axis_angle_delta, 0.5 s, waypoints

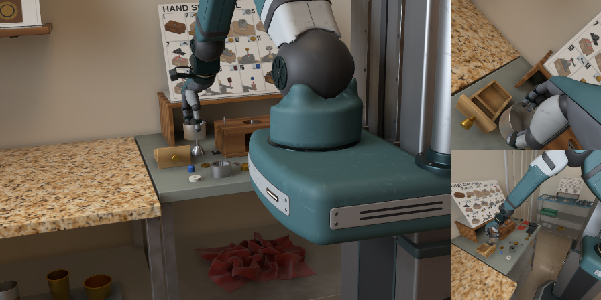R 158 -610 945, 0 0 -100, 13 -99 0, 51, tips 15 13 124, 21 78 125, 4 79 125. Base. Camera 344 767 1273, -18 -94 -28, -98 20 -5

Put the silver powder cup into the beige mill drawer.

position: 6.1 -3.8 -2.2; rotation: -0.02 -0.06 1.00 4.7; gripper: 3.6; thumb: 0.1 1.4 -0.1; index: 0.0 -0.9 -0.1; middle: 0.0 -0.5 -0.1
base: 0.0 0.0 0.0
